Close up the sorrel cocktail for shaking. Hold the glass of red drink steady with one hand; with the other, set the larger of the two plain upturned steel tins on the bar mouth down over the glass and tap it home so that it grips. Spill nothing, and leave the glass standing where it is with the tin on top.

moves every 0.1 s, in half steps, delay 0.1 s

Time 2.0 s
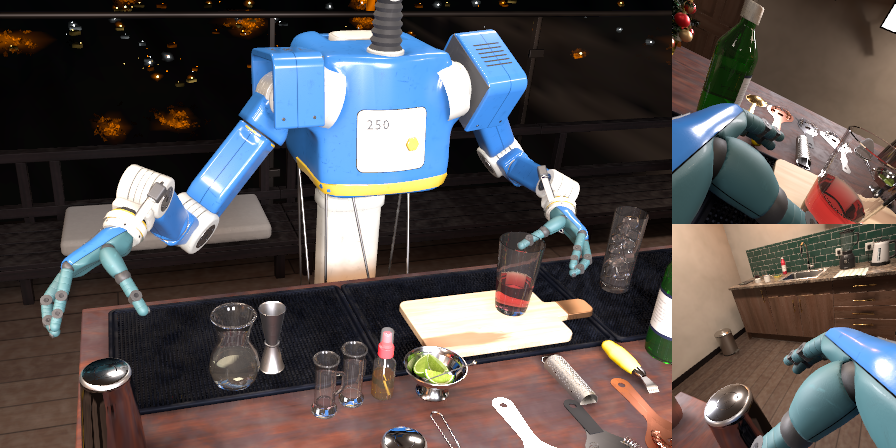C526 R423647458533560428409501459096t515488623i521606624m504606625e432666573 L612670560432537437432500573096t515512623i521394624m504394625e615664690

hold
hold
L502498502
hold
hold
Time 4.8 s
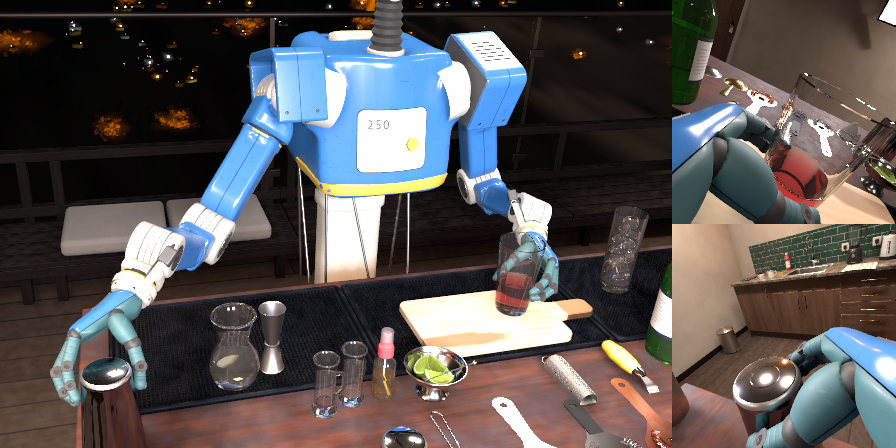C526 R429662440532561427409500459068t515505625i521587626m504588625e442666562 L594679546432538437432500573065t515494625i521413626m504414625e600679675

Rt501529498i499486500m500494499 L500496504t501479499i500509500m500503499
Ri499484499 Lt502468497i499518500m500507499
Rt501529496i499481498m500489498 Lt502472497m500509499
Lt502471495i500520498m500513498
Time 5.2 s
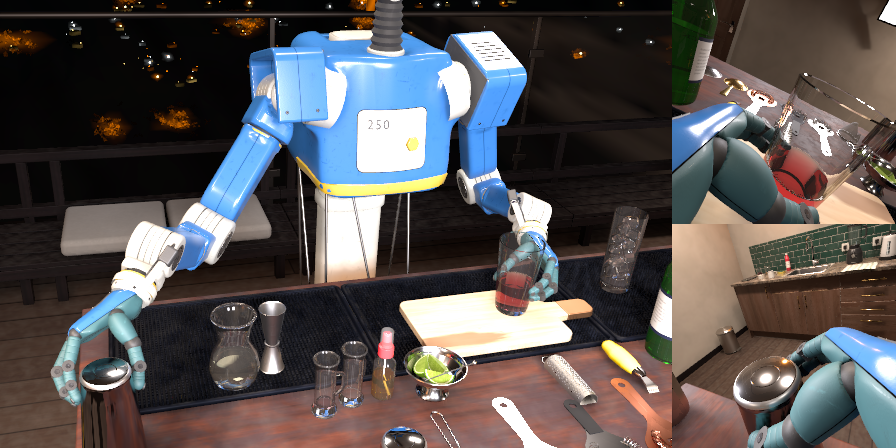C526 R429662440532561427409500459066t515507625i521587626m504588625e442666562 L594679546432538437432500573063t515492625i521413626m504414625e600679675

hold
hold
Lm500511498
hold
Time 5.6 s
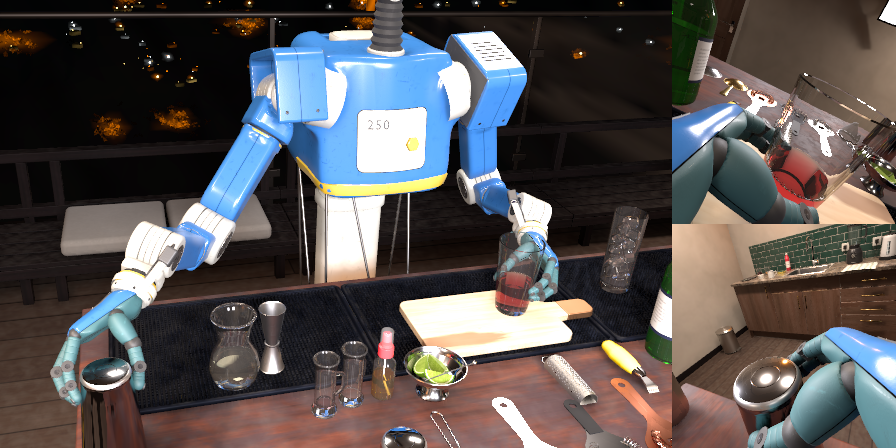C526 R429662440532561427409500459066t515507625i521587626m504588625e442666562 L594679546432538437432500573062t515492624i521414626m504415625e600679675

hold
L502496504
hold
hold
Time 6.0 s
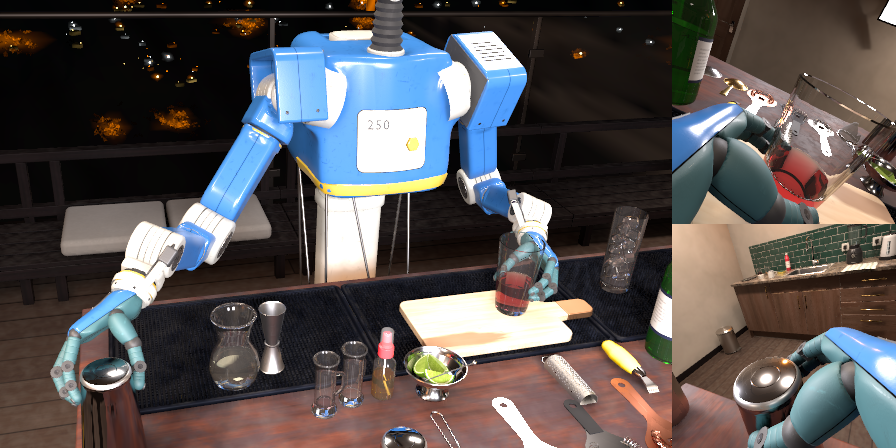C526 R429662440532561427409500459066t515507625i521587626m504588625e442666562 L594679546432538437432500573062t515492624i521414626m504415625e600679675

R502480504t503541491i500474496m500486498e490492495
R502462504t503544490i500472496m501485498 L500496504
R506430504500498500500t504545489i499470495m501483497
R509408509
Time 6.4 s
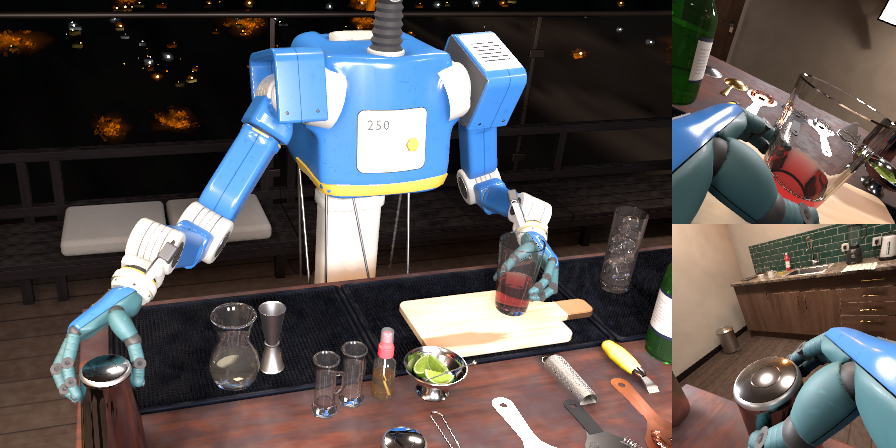C526 R430660440532561428409500459065t515507625i521587626m504588625e441665562 L594679546432538437432500573062t515492624i521414626m504415625e600679675

R517388513500496500500
R527382518500494500500 L502496504
R540384525500490500500e486462471 Lt503470496i499518498m501511499
R554394532500486500500
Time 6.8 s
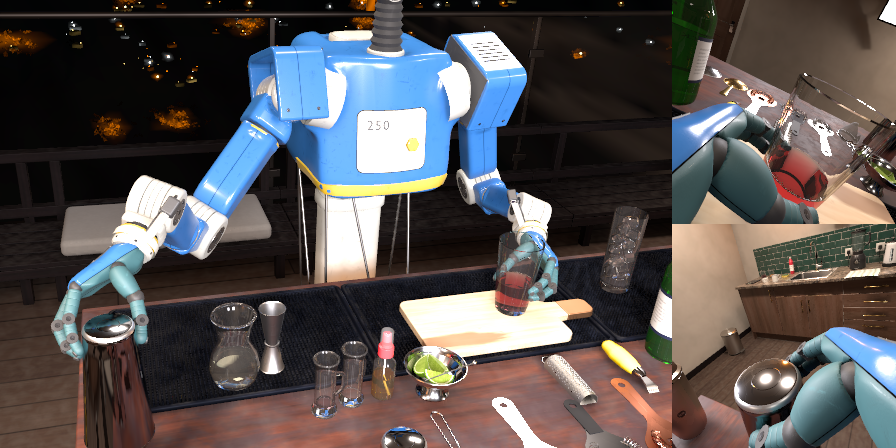C526 R433641441534561429410500457064t515508625i521586626m504587625e439659556 L594679546432538437432500573062t515492624i521414626m504415625e600679675

R569408541500482500500
R580424550500480500500
R592442555500476500500
R598454560498474500500
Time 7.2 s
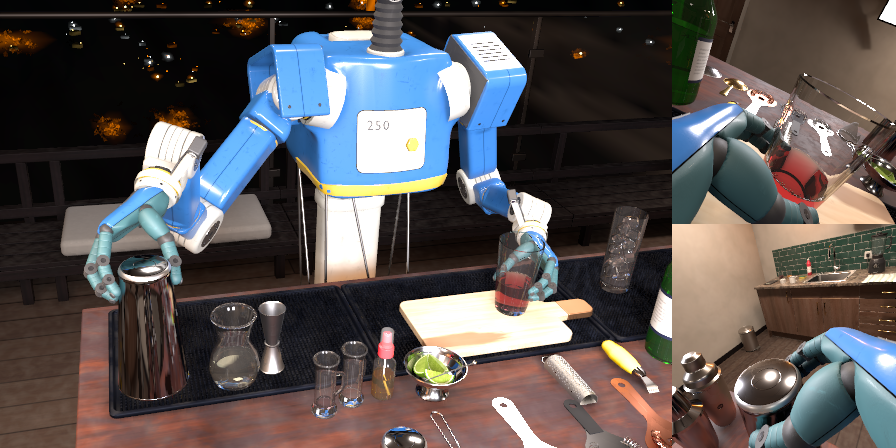C526 R445624448542561433415500448064t515508625i521586626m504587625e438654552 L594679546432538437432500573062t515492624i521414625m504415625e600679675

R600466562498474500500e508506499
R600472562500474500500e508506499
R601478564500472500500e512506497
R601480564500472500500e518508495
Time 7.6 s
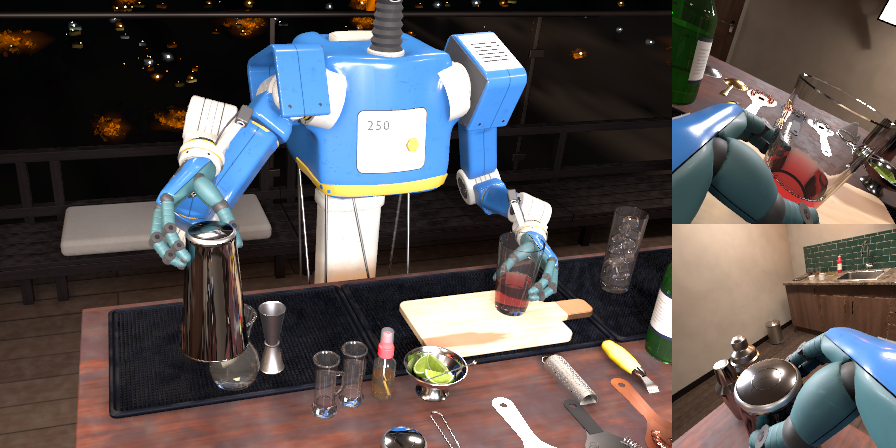C526 R464617459552561440425500434064t515508625i521586626m504587625e439655552 L594679546432538437432500573062t515492624i521414625m504415625e600679675

R601484564500472500500e523508494
R601484564500472500500e525506490
R599486564500474498500e527506488 Lt504469495
R601488566500474498500e529504484
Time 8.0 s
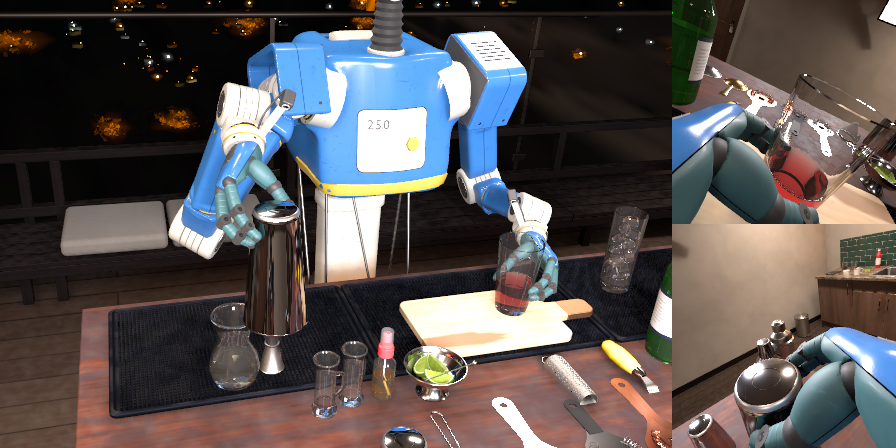C526 R484615471562561451438499421064t515508625i521586626m504587625e443657551 L594679546432538437432500573062t515492624i521414625m504415625e600679675

R601488566500474500500
R601488566500472500500
R601488564500472500500
R601490564500472500500
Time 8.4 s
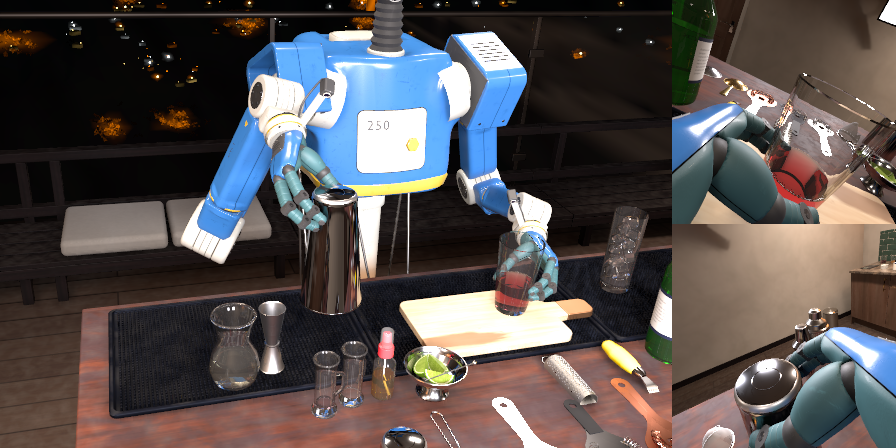C526 R504613484570561462453500412064t515508625i521586626m504587625e449657547 L594679546432538437432500573062t515492624i521414625m504415625e600679675

R601492566502472500500
R599492566500474498500e530486478
R599492568500474498500e518478477
R599492566500474500500e526480476
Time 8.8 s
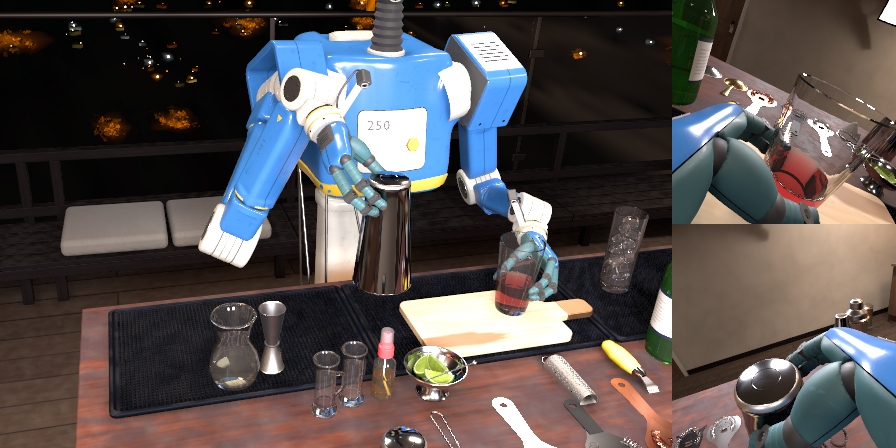C526 R524612497575561476470500405064t515508625i521586626m504587625e457657543 L594679546432538437432500573062t515492624i521414625m504415625e600679675

R599494566500472500500e548486478
R599494566500472500500
R599496568500472500500
R599496568500472500500
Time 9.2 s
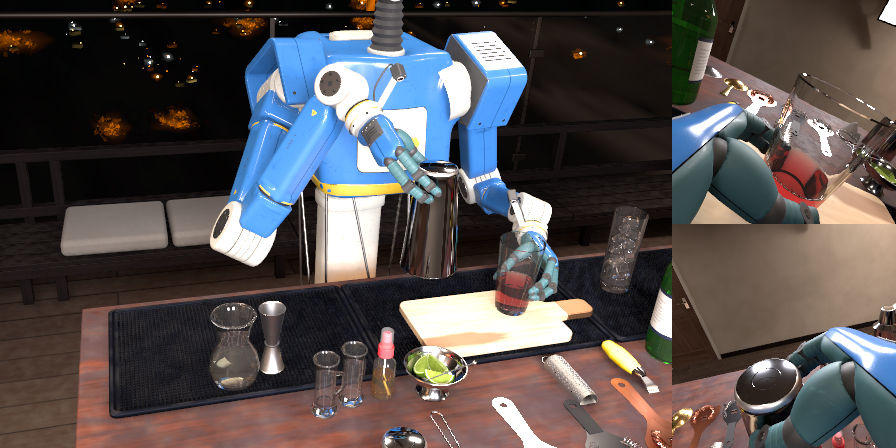C526 R544612509578561490487500401064t515508625i521586626m504587625e465653539 L594679546432538437432500573062t515492624i521414625m504415625e600679676

R599498568500472498500
R597500566500474498500
R597502568500474498500
R597504570500474500500
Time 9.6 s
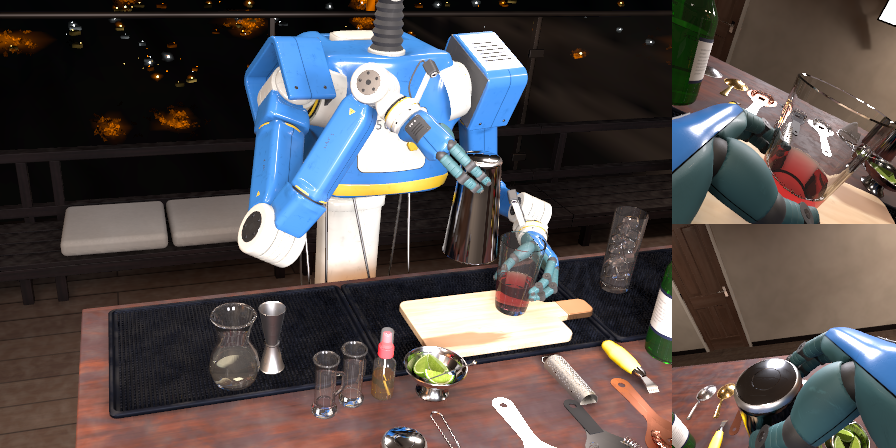C526 R563612523579561504505500400064t515508625i521586626m504587625e478652537 L594679546432538437432500573062t515492624i521414625m504415625e600679676

R597506572500474500500
R593506569500474500500e558494502
R578508560500478498500t505545489
R561508547500482498500
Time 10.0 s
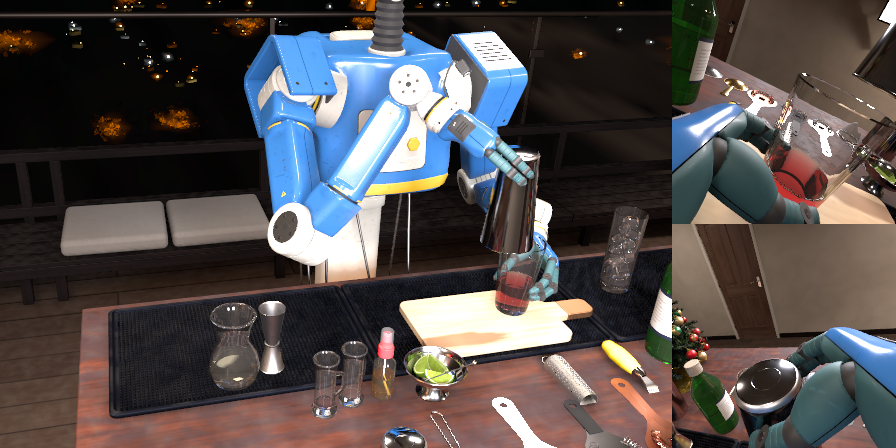C526 R583614536577561518523500403064t515508625i521586626m504587625e491651537 L595679546432538437432500573062t515492624i521414625m504415625e600679676

R536506531500488500500
R517500517
R503498508
R498496504500500498500
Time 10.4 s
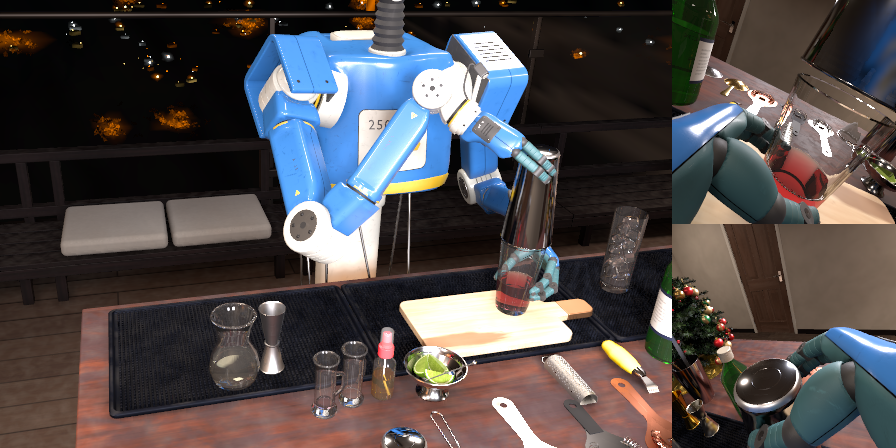C526 R592616543575561525531500405064t516508625i521586626m504587625e497651538 L595679546432538437432500573062t516492624i521414625m504415625e600679676

hold
hold
hold
hold
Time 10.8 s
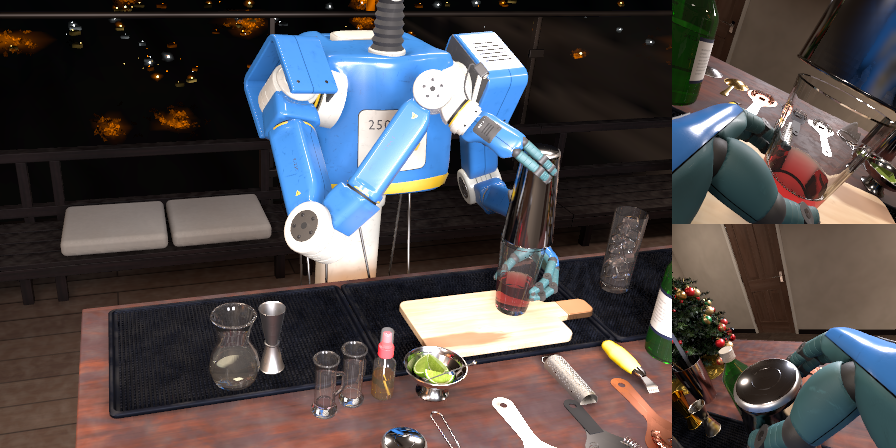C526 R592616543575561525531500405064t516508625i521586626m504587625e497651538 L595679546432538437432500573062t516492624i521414625m504415625e600679676

R494496502
hold
R494496502
hold
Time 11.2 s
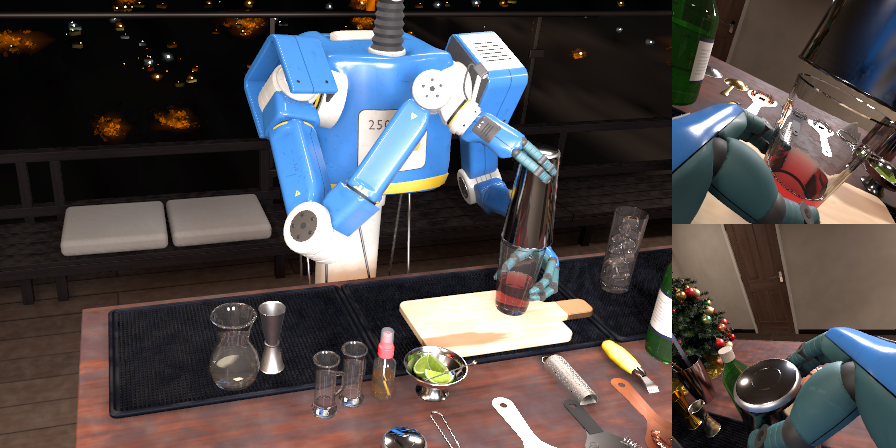C526 R592616543575561525531500405064t516508625i521586626m504587625e497651538 L595679546432538437432500573062t516492624i521414625m504415625e600679676

hold
R496496504
R496498504 Lt502470496m500511498
R496500506
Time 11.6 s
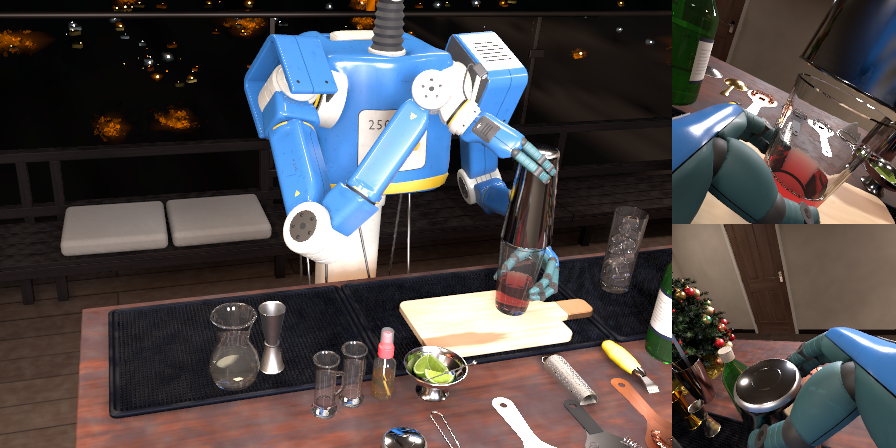C526 R592616543575561525531500405064t516508625i521586626m504587625e497651538 L595679546432538437432500573062t516492624i521414625m504415625e600679676

R493504510
R493512510
R496522506
R496532504
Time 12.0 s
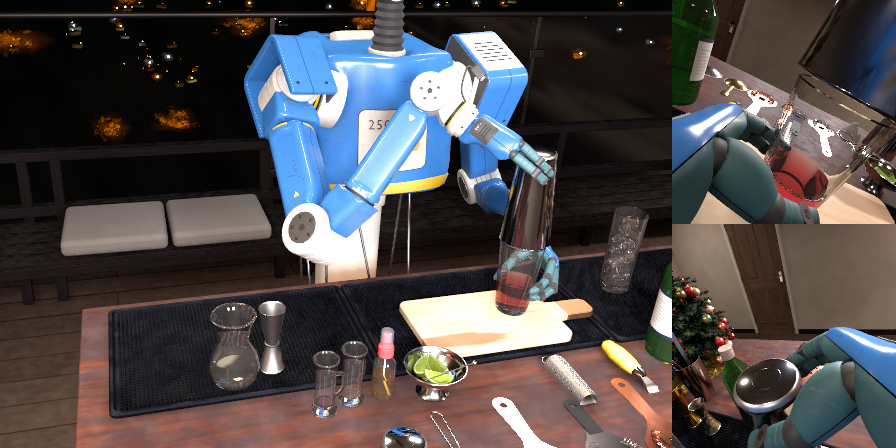C526 R591617544575561525531500405064t516508625i521586626m504587625e496653539 L595679546432538437432500573062t515493624i521415625m504415625e600679676

R496538502
R496534502
R498524502
R498512502
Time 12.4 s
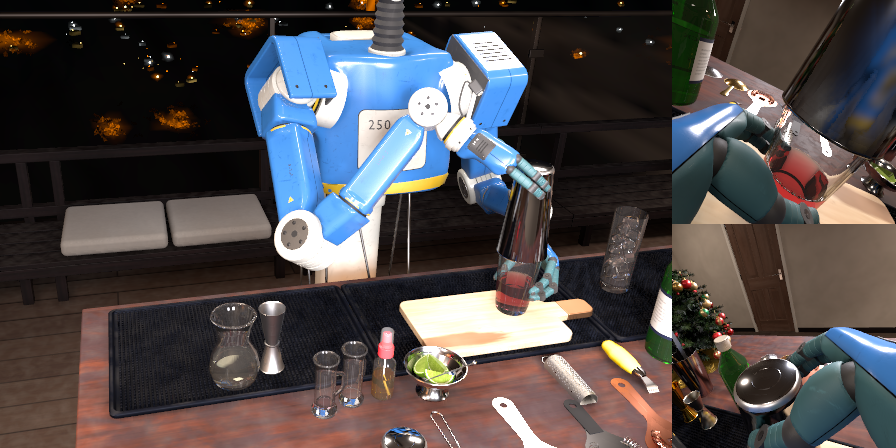C526 R591625544575561525531500405064t516508625i521586626m504587625e492658542 L595679546432538437432500573062t515493624i521415625m504415625e600679676

R498508502t502535493i499477497m500487498
Rt500512500i500492500m500496500
Rt500499500i500501500m500501500
Rt500497500i500503500m500503500
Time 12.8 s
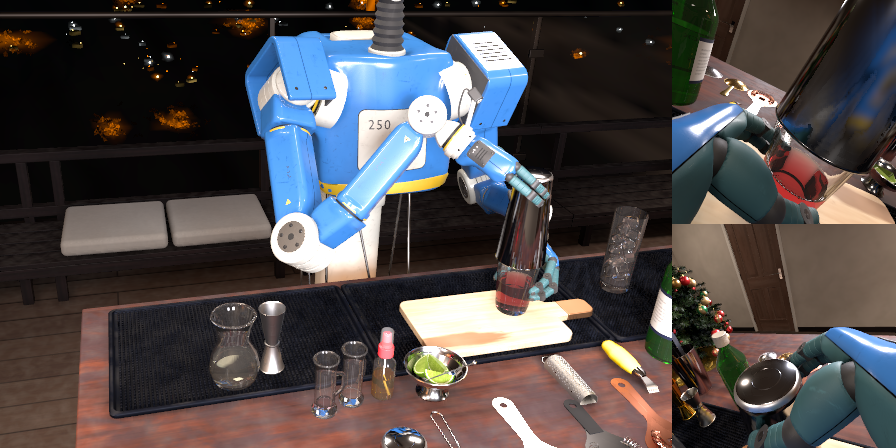C526 R591627544575561525531500405065t515507625i521587626m504587625e491659543 L595679546432538437432500573062t515493624i521415625m504416625e600679676

Rt501496500i500505500m500505500
Rt501490499i500511500m501510500
Rt500493499i500507500m501505500
Rt500498500i500500499m500501500
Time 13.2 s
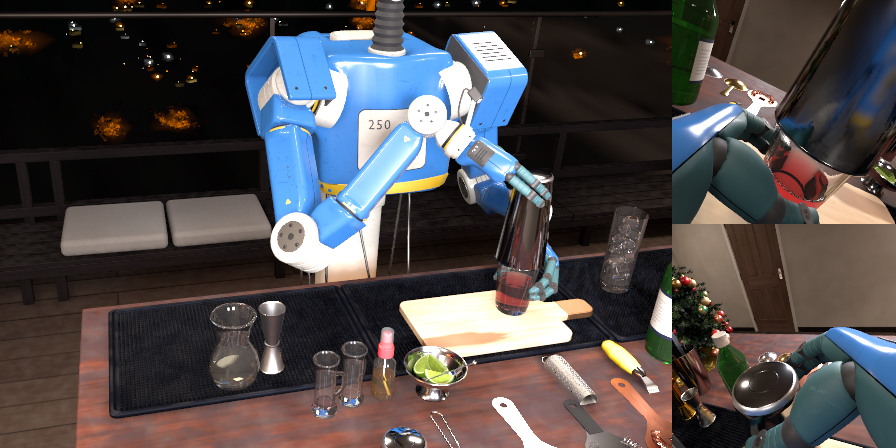C526 R591627544575561525531500405078t516501625i521594626m504593625e491659543 L595679546432538437432500573062t515493624i520415625m504415625e600679676

Rm500498500
Ri500498500
R498494504t499494500i500507500m500506500
R502480504500500498500t500489498i500510500m500512500
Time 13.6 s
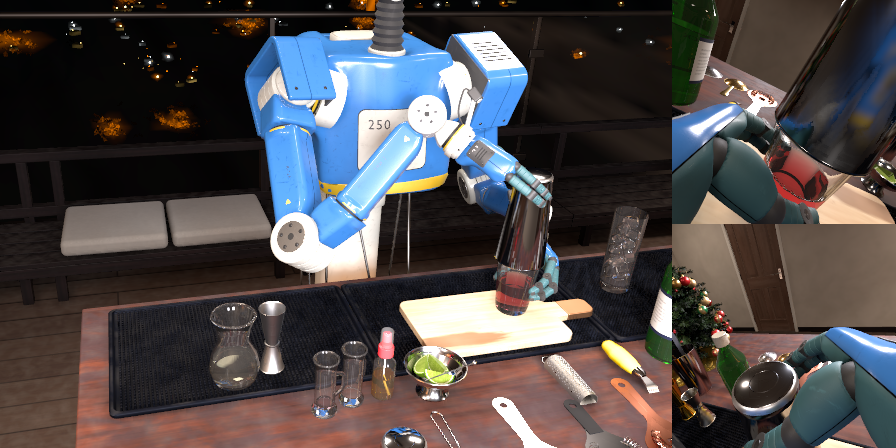C526 R591627544575561525531500405081t516499625i521594625m504594625e491659543 L595679546432538437432500573062t515493624i520415625m504416625e600679676

R507460509502500494500t500491498i500510499
R523438514505502488500e530464476
R538428523506502480500e534452471
R552436528508504473500e528456474
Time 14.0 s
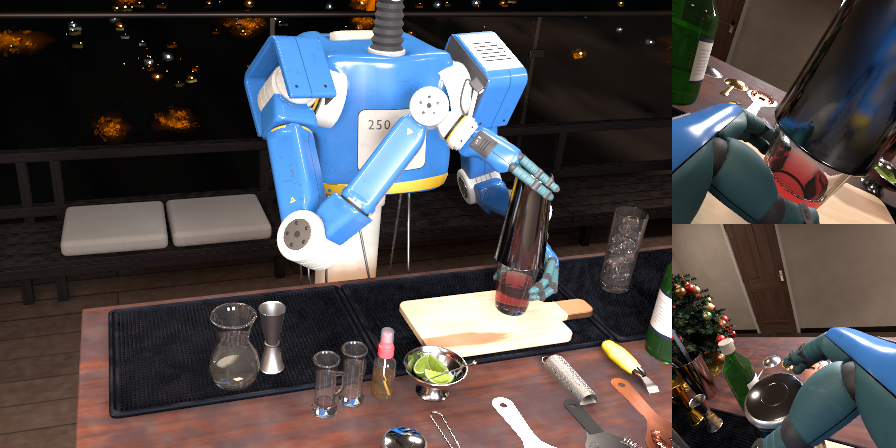C526 R593621546578557526531501405096t515489623i521605625m504606625e495656541 L595679546432538437432501573062t515493624i520415625m504416625e600679676

R558456532508504469500e521472486
R562478535511504465500e513484493
R560496535509504467500e508494497
R546512528508502473500e502498500
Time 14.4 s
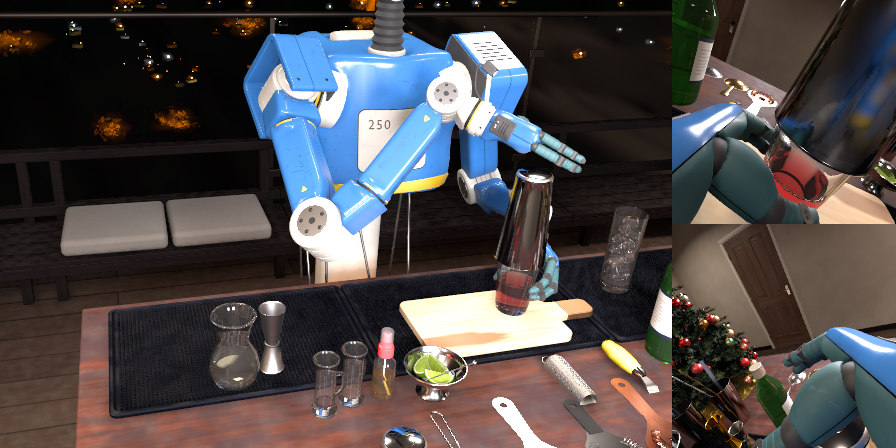C526 R605611551588540526529500404096t515488623i521604625m504606625e499649537 L595679546432538437432500573062t515493624i520415625m504416625e600679676

R533516521506502480500e496498498
R513512511
R504504504500500496500
hold
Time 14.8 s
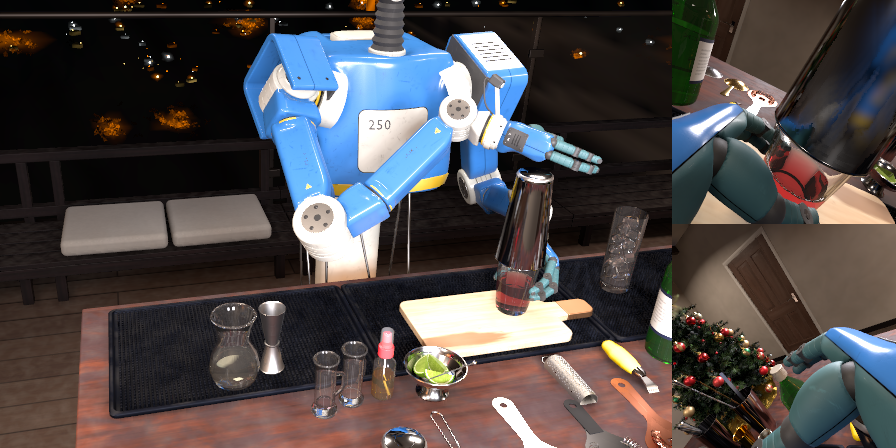C526 R613613555593526526527501404096t515488623i521604625m504606625e500648537 L595679546432538437432500573062t515493624i520415625m504416625e600679675

hold
hold
hold
hold
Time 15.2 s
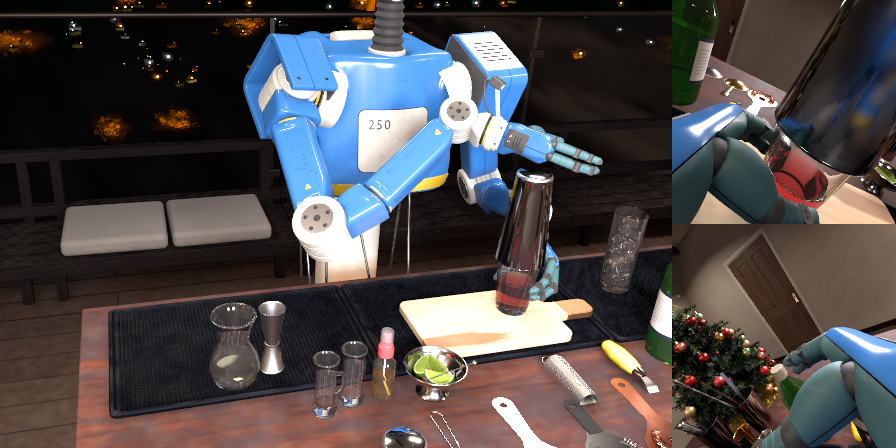C526 R613614555593526527527500404096t515488623i521604625m504606625e499649537 L595679546432538437432500573062t515493624i520415625m504416625e600679676

hold
hold
hold
hold
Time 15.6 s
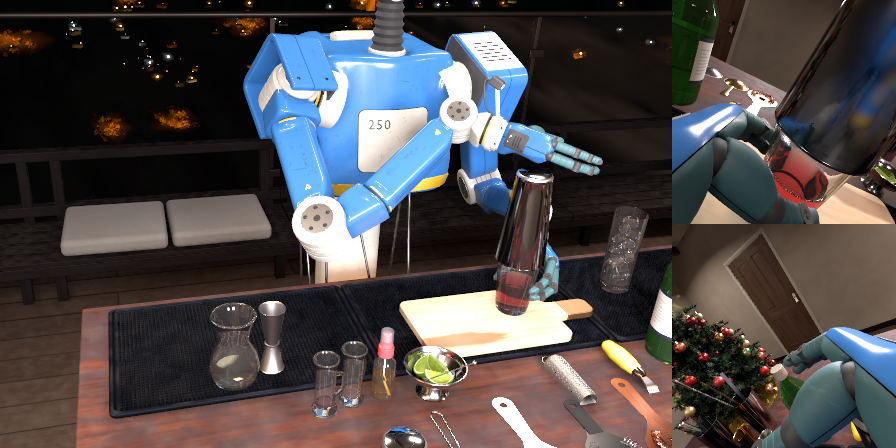C526 R613614555593526527527500404096t515488623i521604625m504606625e499649537 L595679546432538437432500573062t515493624i520415625m504416625e600679676

hold
hold
hold
hold
hold
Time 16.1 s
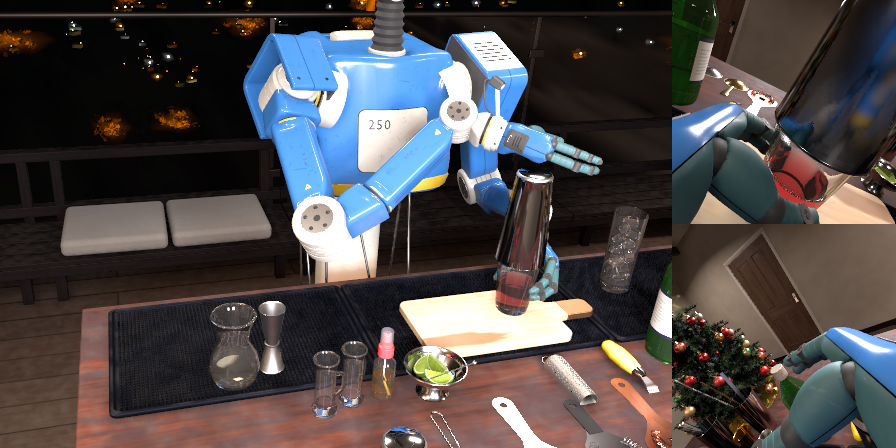C526 R613614555593526527527500404096t515488623i521604625m504606625e499649537 L595679546432538437432500573062t515493624i520415625m504416625e600679676

hold
hold
hold
hold
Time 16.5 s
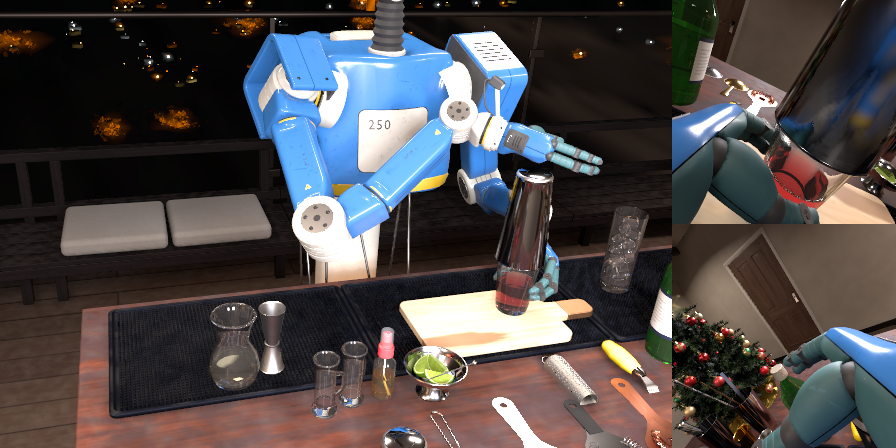C526 R613614555593526527527500404096t515488623i521604625m504606625e499649537 L595679546432538437432500573062t515493624i520415625m504416625e600679676

hold
hold
hold
hold
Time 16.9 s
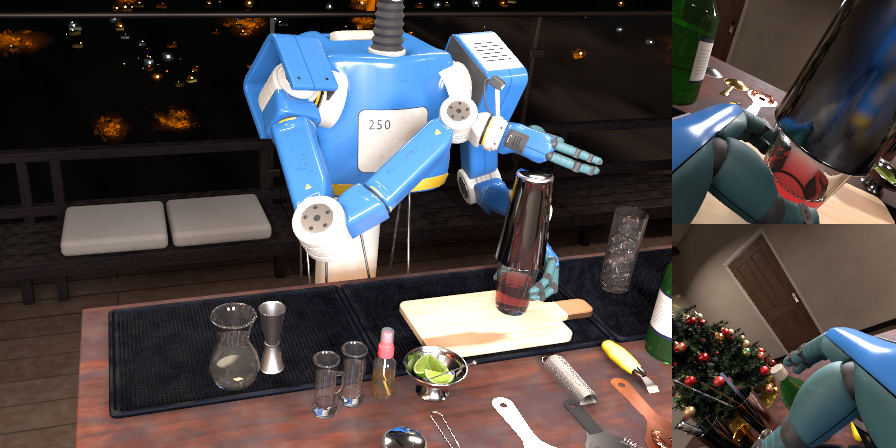C526 R613614555593526527527500404096t515488623i521604625m504606625e499649537 L595679546432538437432500573062t515493624i520415625m504416625e600679676

hold
hold
hold
R496520502
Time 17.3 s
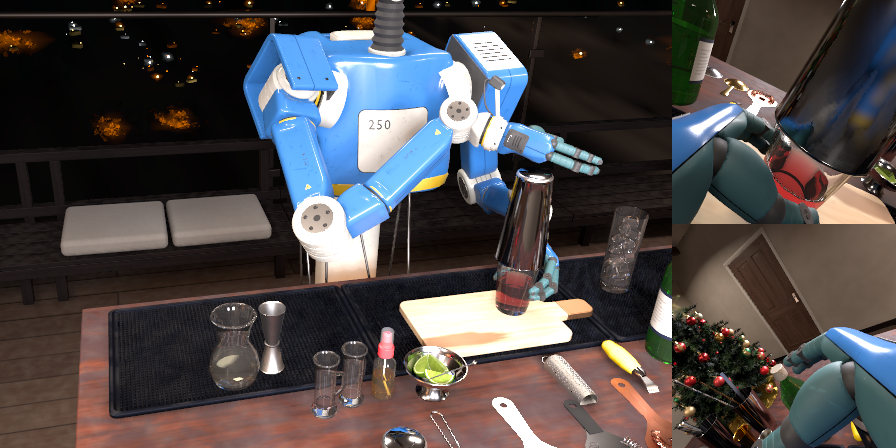C526 R613614555593526527527500404096t515488623i521604625m504606625e499649537 L595679546432538437432500573062t515493624i520415625m504416625e600679676

R494544500500500498500
R494560500503502490500e464552527
R494554500503502482500
R496538502503500486500
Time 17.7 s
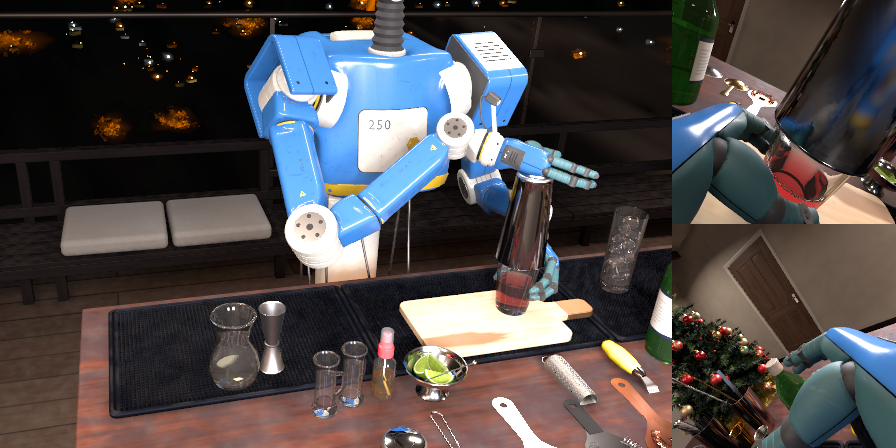C526 R612620555594522526527499404096t515488623i521604625m504606625e496654540 L595679546432538437432500573062t515493624i520415625m504415625e600679675

R500530500506500494500
R504494494510502503500
R507456492510502507500e531466482
R504448496506502500500
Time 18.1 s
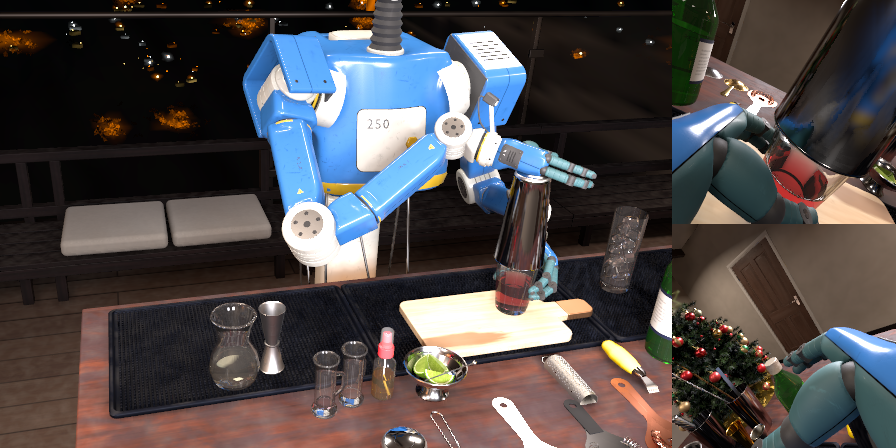C526 R612620555593527526527498404096t515488623i521604625m504606625e495653539 L594679547432538437432501573062t515492625i520414625m504415625e600679675

R498466504
hold
hold
hold
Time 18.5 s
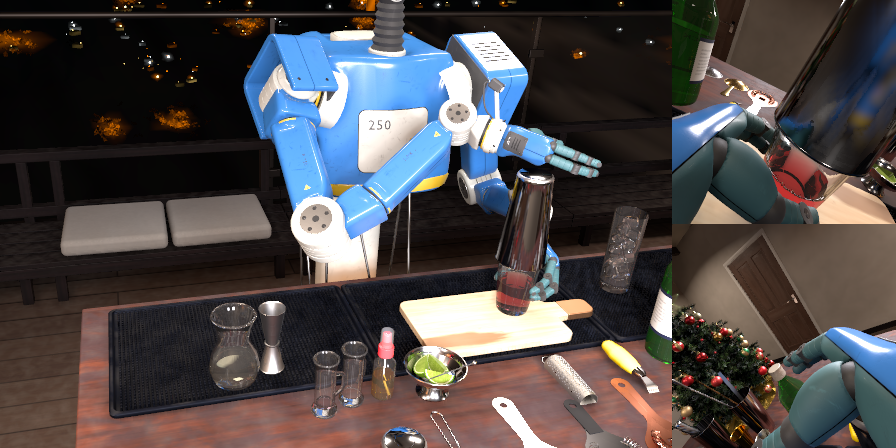C526 R613615555593526526527499404096t515488623i521604625m504606625e499649537 L595679546432538437432501573062t515492625i520414625m504415625e600679675

hold
R490488499500500500500 Lt502484499i500509499m500506499
R480478496500500502500 Lt500499500i500500501m500501500
R467470491500500504500 Lt500502500i500498500m500498500
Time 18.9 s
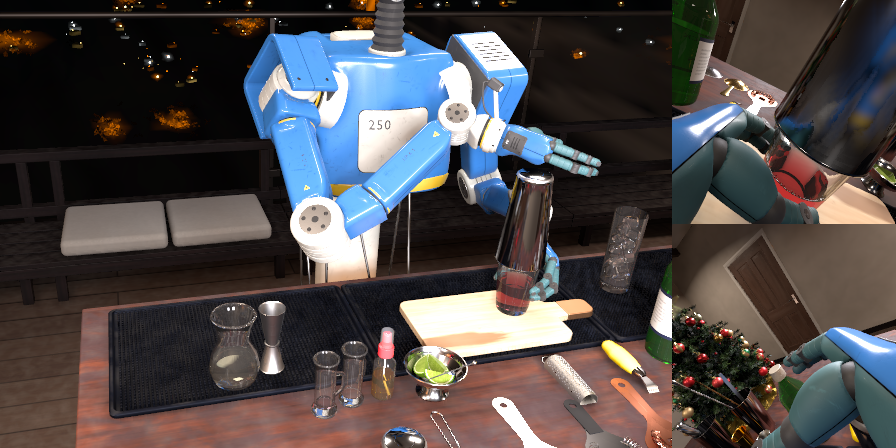C526 R612614554593526526527500404096t515488623i521604625m504606625e498649537 L595679546432538437432500573063t515493625i520414625m503415625e600679675

R455468487498500504500 L498496504t500504500i500496500m500496500
R447470482498500506500e466474477 L503492508t500510500i500490500m500490500
R445474482497500508500e460472475 L513488515t501520497i500484499m500480500
R445476482497500508500 L526482528t501515498i500488499m501484500
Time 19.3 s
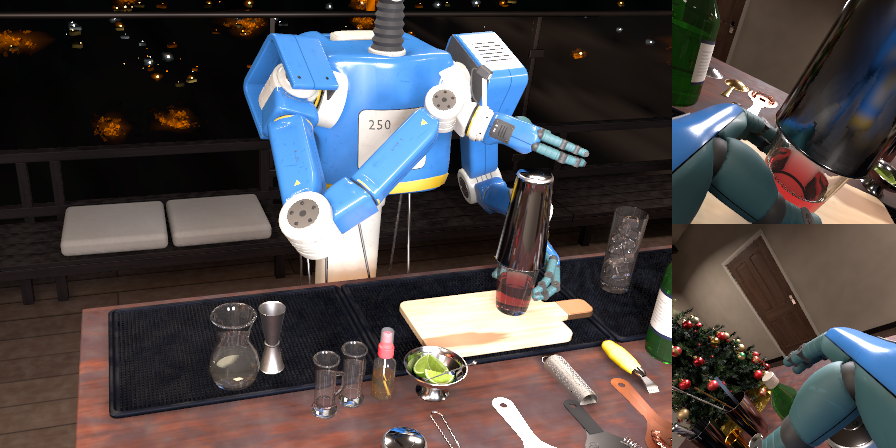C526 R604609551592530526527500404096t515488623i521604625m504606625e494646534 L595678547432538437432500573080t514501625i521405626m503407625e600679676

R445480482497500508500 L539474539t501508499i501493499
R445482482497500510500 L550464550t500501500
R443484482497500510500 L558458557
R443484482497500510500 L558454557
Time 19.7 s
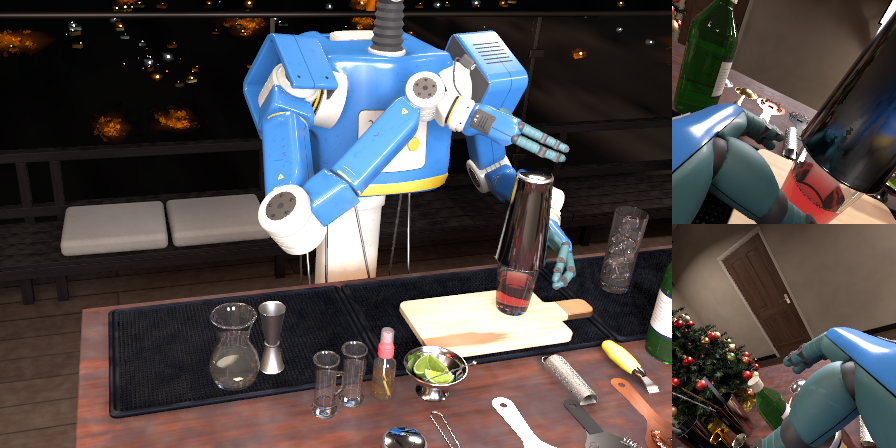C526 R593606547590535525527500404096t515488623i521604625m504606625e486641530 L604673555432538437432500573096t515513623i521394624m504394625e607673683

R445486482497500510500e451476488 L556450554e546436552
R453488484497500510500 L545456546e533446541
R465492487 L532466532e522458530
R480494494 L517480517e513476515
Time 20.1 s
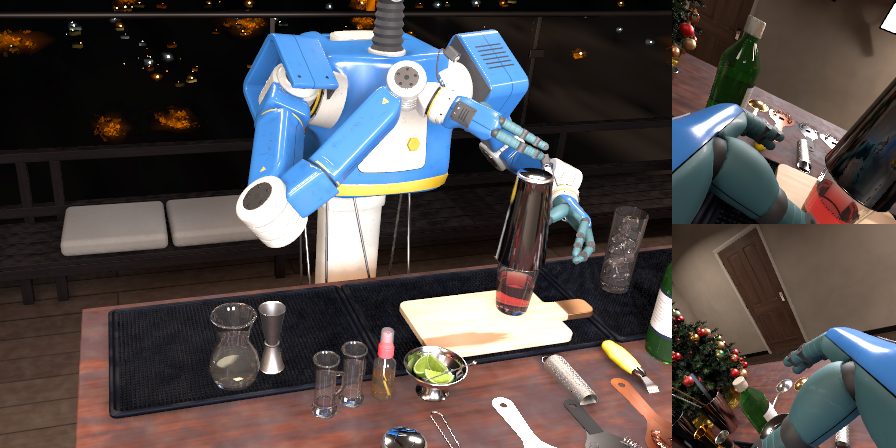C526 R584604543588542524527500404096t515488623i521604625m504606625e477637528 L614664565432538437432500573096t515513623i521395624m504394625e616661693

R490496499500500502500 L506490506500500500500e506492504
hold
R498498500 L498498502
hold
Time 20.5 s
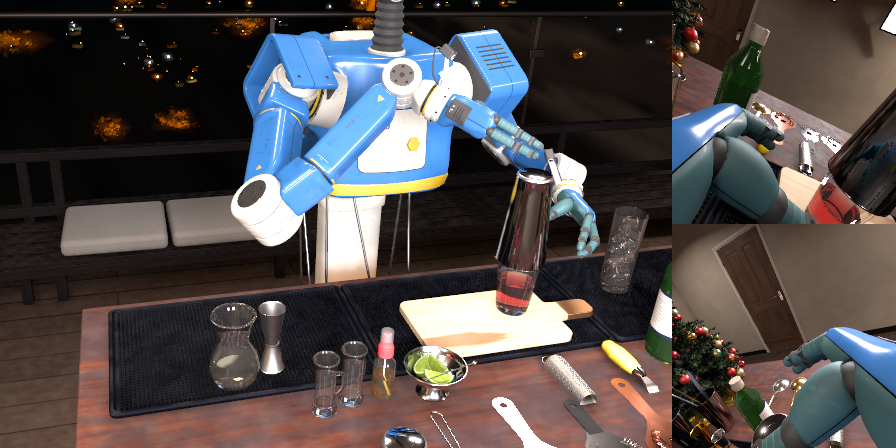C526 R582603543587543524527500404096t515488623i521604625m504606625e475636528 L616663566432538437432500573096t515513623i521395624m504394625e618658695

R498498502
hold
hold
hold
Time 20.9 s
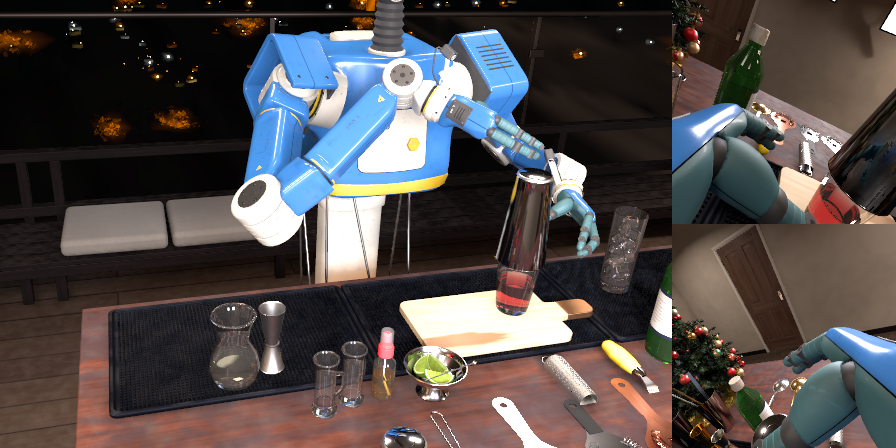C526 R582603543587543524527500404096t515488623i521604625m504606625e475636528 L616663566432538437432500573096t515513623i521395624m504394625e618658695

hold
hold
hold
hold
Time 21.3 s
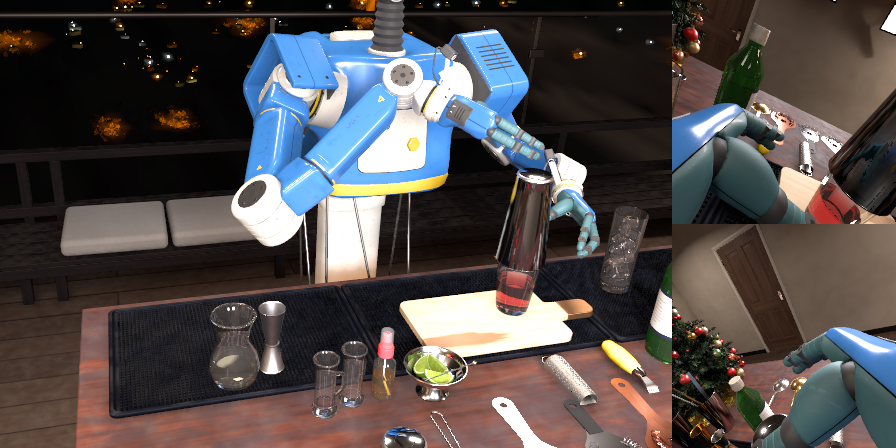C526 R582603543587543524527500404096t515488623i521604625m504606625e475636528 L616663566432538437432500573096t515513623i521395624m504394625e617658695

done
